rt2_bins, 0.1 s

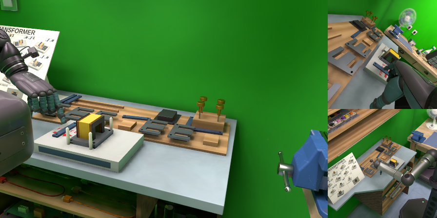R 456 184 57, 1 -7 -100, 3 -100 7, 71, tips 15 -12 123, 15 104 124, 6 44 75, -10 40 66, -22 39 60. Base. Camera -103 -341 361, 89 29 -34, 33 -94 6

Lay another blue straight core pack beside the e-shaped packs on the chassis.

0 127 124 128 128 128 128 65 128 128 128 128 128 128 128 128 128 128 128 128 128 128 128 128 128 128
